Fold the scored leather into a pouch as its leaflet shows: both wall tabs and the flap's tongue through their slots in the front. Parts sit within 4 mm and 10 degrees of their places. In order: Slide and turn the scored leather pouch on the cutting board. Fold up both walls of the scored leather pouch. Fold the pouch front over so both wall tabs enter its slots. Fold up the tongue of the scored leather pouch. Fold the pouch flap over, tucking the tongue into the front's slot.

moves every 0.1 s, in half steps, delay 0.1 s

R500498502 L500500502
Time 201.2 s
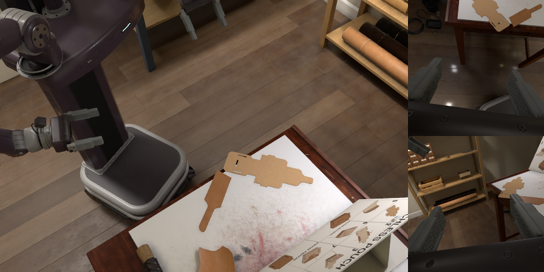C554 R409728424596508526526501403094e342661386 L489712496534574441411504454094e451602532

B503502498
B511507495
R504500501 B523513490
B534519484
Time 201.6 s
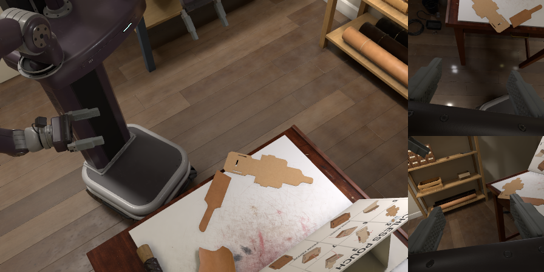C554 R411728424597507524524501403094e345661387 L492711495534573441411505455094e457602531

L514504498 B543523480
B551527476
B556530474
B556531474
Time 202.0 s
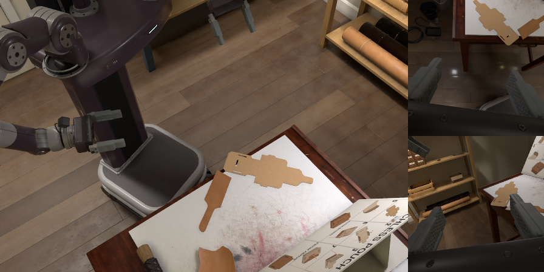C554 R431728420598508518518501402094e361661387 L516712485529574439408504461094e481602524

B555531474
B552528476
B547525478
B538521482
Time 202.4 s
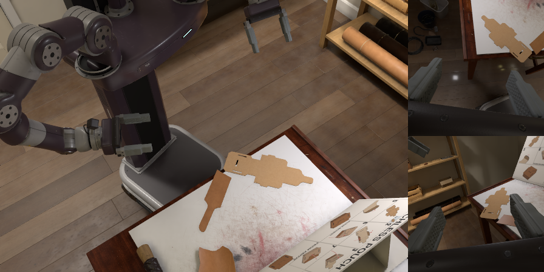C554 R450728415599508511511501401094e378661387 L540712474524574437405504468094e507602515

B526515487
B515508493
hold
hold
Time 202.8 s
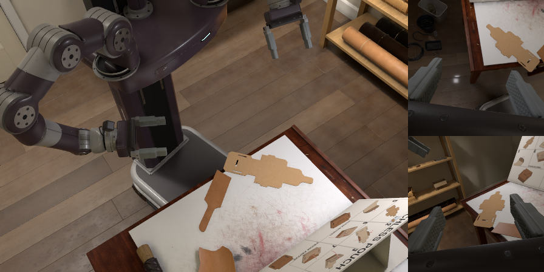C554 R456728412599508508508501400094e383661387 L548712469523574436405504470094e516602512

hold
hold
hold
hold
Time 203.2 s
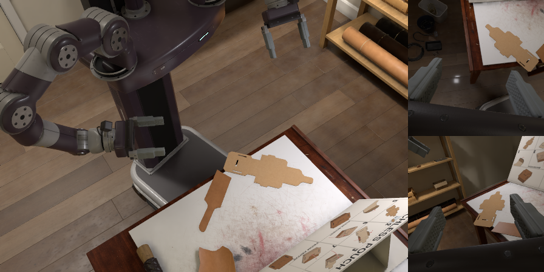C554 R456728412599508508508502400094e383661387 L548712469523574436405504470094e516602511

hold
hold
hold
R503504496500500502500
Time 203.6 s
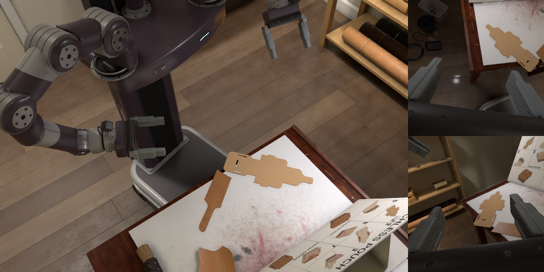C554 R456728412599508508508501400094e383661387 L547712469523574436405504470094e516602511

R504514487497502508500
R507524473494504513500
R507534461491504517500
R509542449488506520500
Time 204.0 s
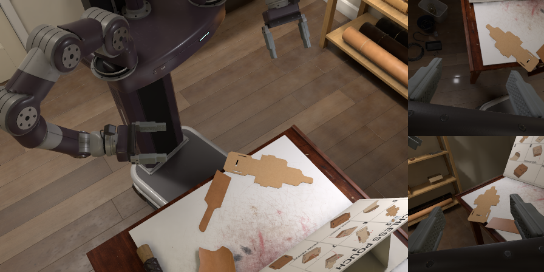C554 R457733407599516506507498400094e388660384 L547712469523574436405504470094e516602511

R511550435483508526500
R515556421479510531500
R518560408476512534500
R522558394472512536500
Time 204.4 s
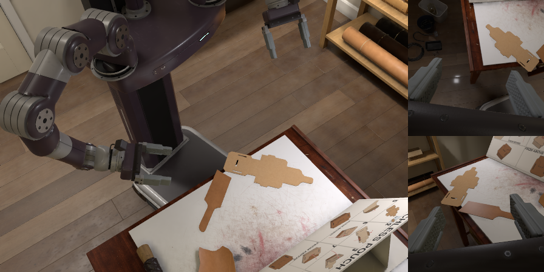C554 R460745390593536497502485401094e400658378 L547712469523574436405504470094e516602511

R528550385467514537500
R535542376465516539500
R545530370461516536500
R557514366460518534500
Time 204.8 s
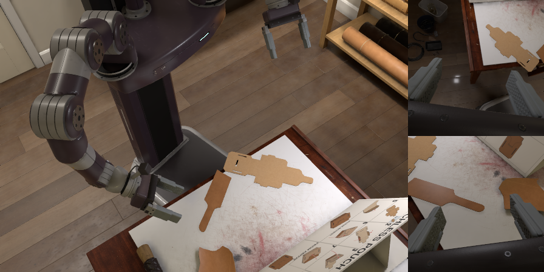C554 R468754364580555477500461408094e420655375 L548712469523574436405504470094e516602511

R571496368458520533500e621474502
R590486379460518534500e630472512
R605498410468510545500e641478528
R621516456480500557500e650480548
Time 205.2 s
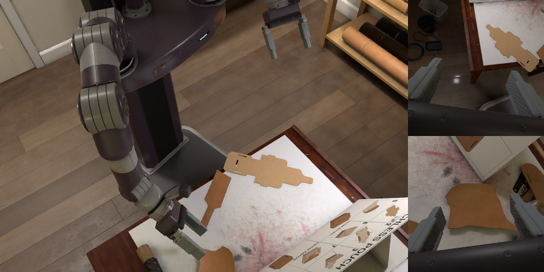C554 R487754340561564454505438421094e446650377 L548712469523574437405504470094e517602511

R641518506495492562500e653480567
R628510544511494555500e630480573
R575504547524510541500
R524502539534524524500
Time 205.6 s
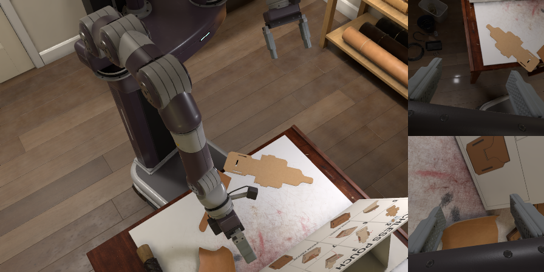C554 R511758344533585459528450418094e472646390 L548712469523574436405504470094e516602511

R514498539543526509500
R534488550549520498500
R561472561551514484500
R590454568552506470500
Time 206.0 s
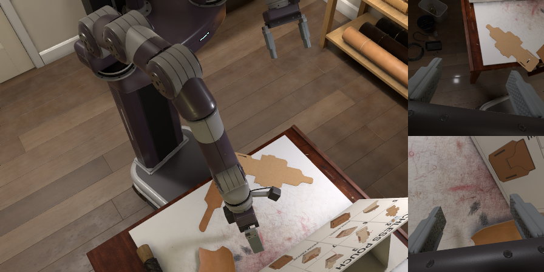C554 R518755355529595486515481403094e475645393 L548712469523574436405504470094e516602511

R607436565545500461500
R614418558541496452500
R612404545535494447500
R573414523525490451500
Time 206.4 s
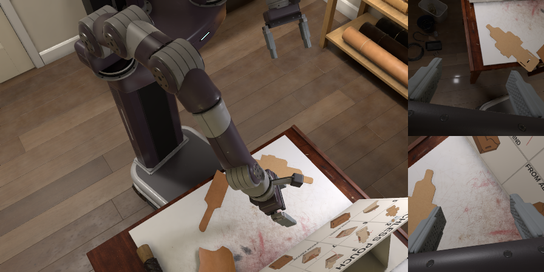C554 R542739368556581514515506401094e475644395 L548712469523574436405504470094e516602511

R490462490507484469500
R406522468493480491500
R370552468487478506500
R380552479488480510500
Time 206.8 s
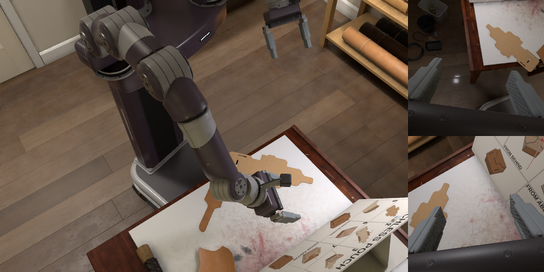C554 R530739364563575521529503404094e467645388 L548712469523574436405504470094e516602511

R402540489492486509500
R434528497495490507500
R462514500
R482506501
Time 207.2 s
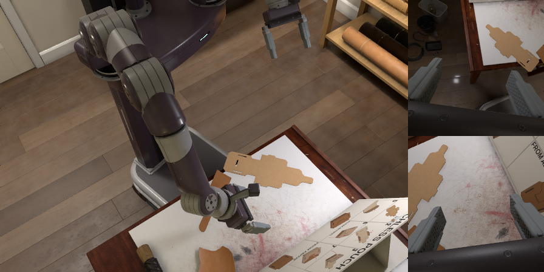C554 R516745362558578523537500407094e461646385 L548712469523574436405504470094e516602511

hold
hold
hold
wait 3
R497496504
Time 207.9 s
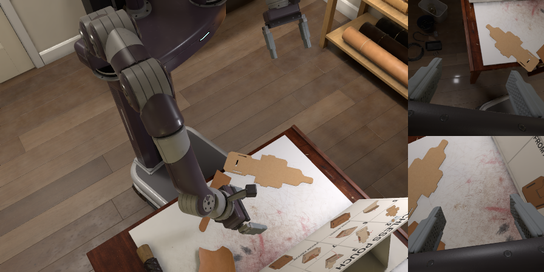C554 R515746362557579523537500407094e460646385 L548712469523574436405504470094e516602511

Re507490485
R500498502
hold
hold
L495506491500502500500
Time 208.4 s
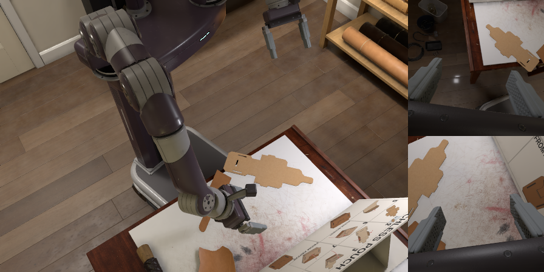C554 R515746362557579523537500407094e460646385 L548712469523574436405504470094e516602511

L491516472500504500500
L486530449502508500500
R498498500500498500500 L482542430502512500500
L477550421502516500500
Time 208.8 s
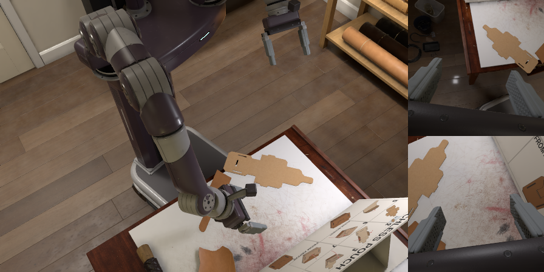C554 R515746362557579523537500407094e460646385 L546717461520574436403504474094e519608504

L475554419504518501500
L475556419504518501500
L475558419502518500500
L477558423502518502500
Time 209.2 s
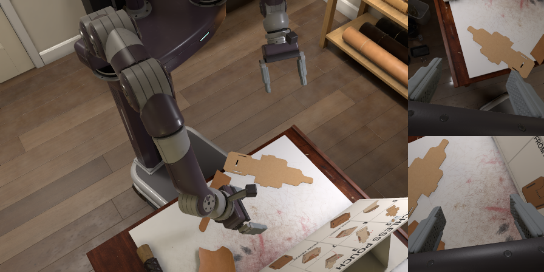C554 R515746362557579523537500407094e460646385 L542729443512577437401504487094e523619489

L476562425502520502500
L478566429504522501500
L477570431504524501500
L479574435504526501500
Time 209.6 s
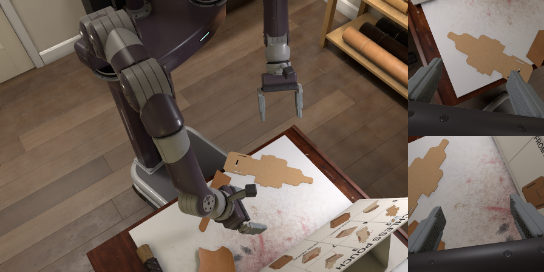C554 R515746362557579523537500407094e460646385 L537743427501579438400503502094e526632475

L481578444506528501500
L483576457506528501500
L488570474504526501500
L492554486502522500500
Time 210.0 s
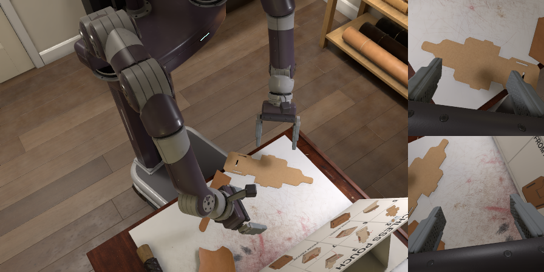C554 R515746362557579523537500407094e460646385 L533760416488581443402501522094e529648465

L496538497502516500500
L498520502
L500506502500502500500
hold
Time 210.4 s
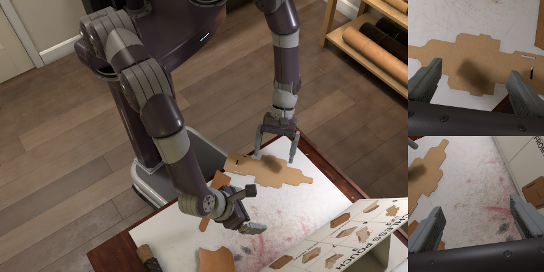C554 R515746362557579523537500407094e460646385 L533767415482582446405500531094e531653463

hold
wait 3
L497496504
hold
hold
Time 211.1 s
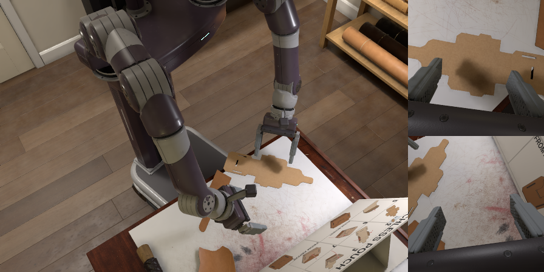C554 R515746362557579523537500407094e460646385 L533767415482582446405500531094e531653463

hold
L501510504
L503522509
L503528509
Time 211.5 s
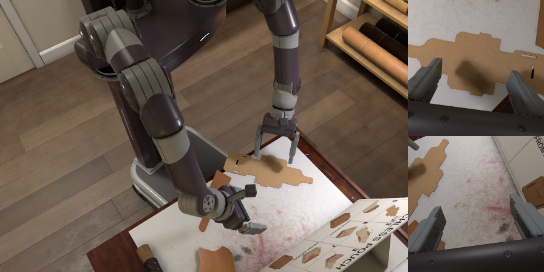C554 R515746362557579523537500407094e460646385 L533769415482582446405500531094e531655463

L503528507
L501526506500502500500
L499520504
L500514502
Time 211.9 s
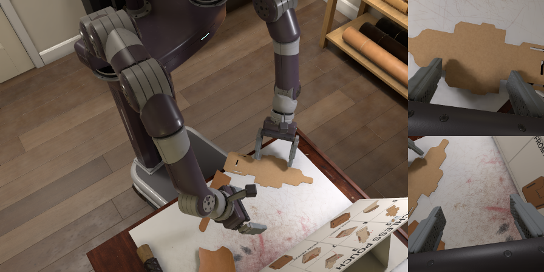C554 R515746362557579523537500407094e460646385 L533775416481582446405500532094e532661463

L500510502
hold
hold
hold
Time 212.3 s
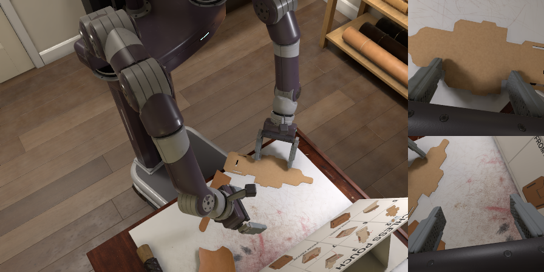C554 R515746362557579523537500407094e460646385 L533776416481582446405500532094e532662463

L500500502
L500498502500498500494
hold
L500498502500500498494
hold
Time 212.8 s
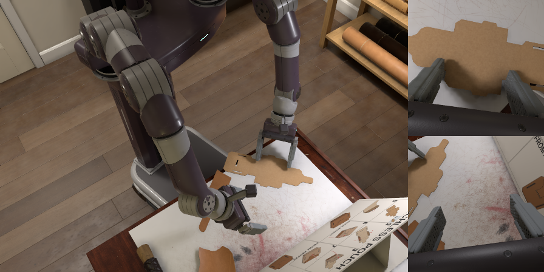C554 R515746362557579523537500407094e460646385 L533776416482582446405500532083e532661463

L500498502500500500494
hold
hold
L500492502
L497488504
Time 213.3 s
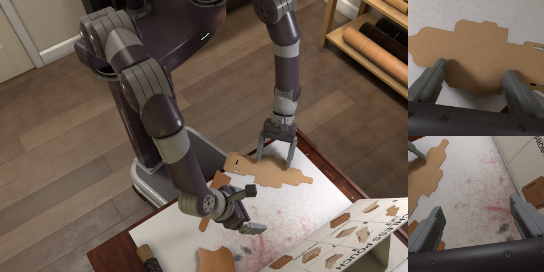C554 R515746362557579523537500407094e460646385 L533776416482582446405500532083e532661463

hold
L500496502
hold
hold
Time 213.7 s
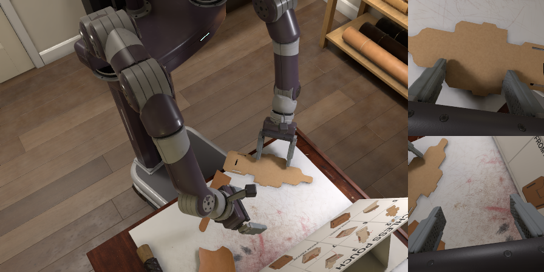C554 R515746362557579523537500407094e460646385 L533774416482582446405500532083e532660463

L508498499
L517498495500496500500
L522498488504486499500
L523498482509476497500
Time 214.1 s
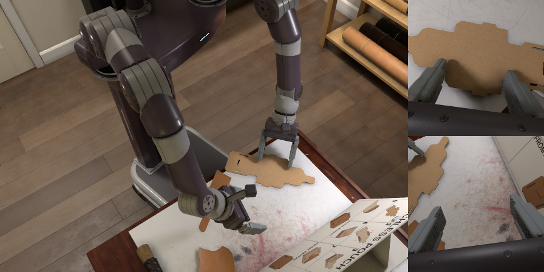C554 R515746362557579523537500407094e460646385 L536774415483582446404499529083e533660463

R500498502 L515500482513470496500
L507500483515468496500
L499498484514466498500
L494498487514464498500
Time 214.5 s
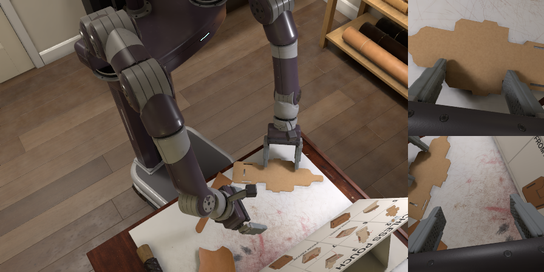C554 R515746362557579523537500407094e460646385 L539775411496587452400499508083e527658459

L492500488514464500500
L492500488516466501500
L490498486514466502500
L488500488512464502500
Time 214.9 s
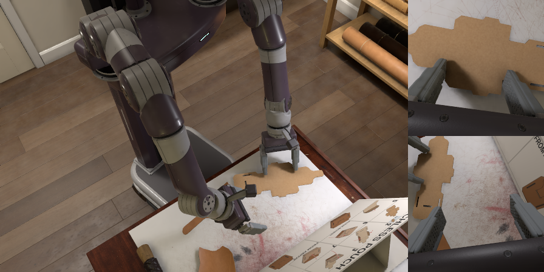C554 R515746362557579523537500407094e460646385 L537775408507592462402500481083e520658454

L486500485506464501500
L486498487502464500500
L486496487500462500500
L486498487500462500500
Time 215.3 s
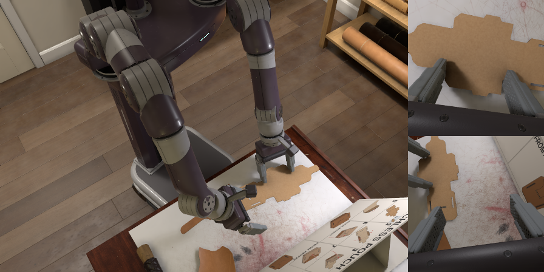C554 R515746362557579523537500407094e460646385 L535775404515594469410500455083e512661455

L484498485500462500500
L484498485500464502500
L486498485500464502500
L486500487500462500500
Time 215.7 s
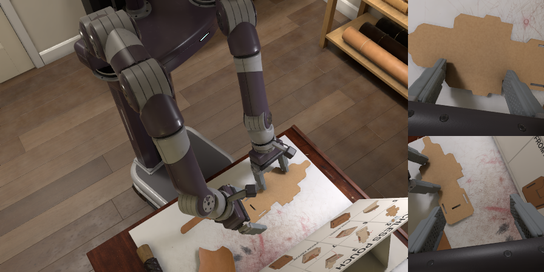C554 R515746362557579523537500407094e460646385 L532775401523594475427500432083e506666456

L486498485500462500500
L486498485500464500500
L488500486498468500500
L492502488498472500500
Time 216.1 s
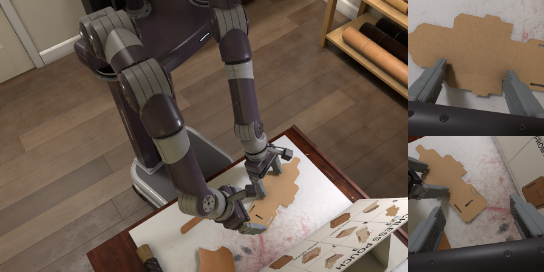C554 R515746362557579523537500407094e460646385 L529775397529594483448500415083e502670453

L493504493500480500500
L497504495500488500500
L498502500500494502500
hold
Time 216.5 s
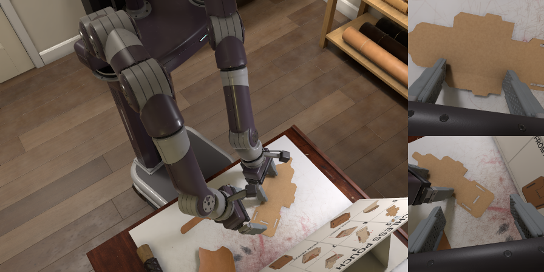C554 R515746362557579523537500407094e460646385 L528776395532594487460501408083e501673452

hold
L499500504498500500500
L499500504498500500511
hold
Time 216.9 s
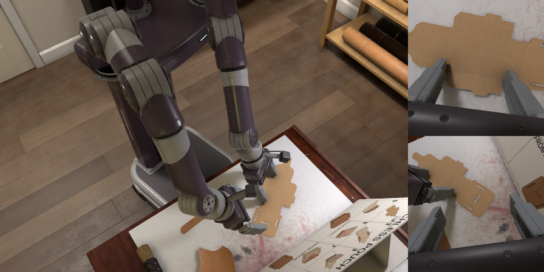C554 R515746362557579523537500407094e460646385 L528776395532594486460500408083e501673452

hold
hold
L500494502
L500484502500504500500
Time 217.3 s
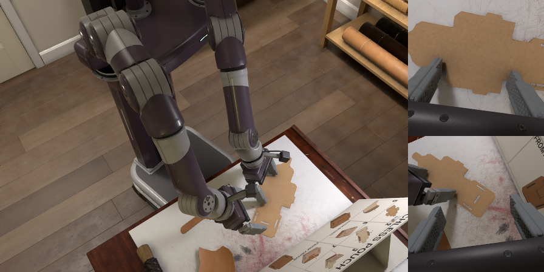C554 R515746362557579523537500407094e460646385 L528776395531594486460500408094e501673452

L499472504498508500500
L499472504494518499500
L497478504490528496500
L497482506490532496500
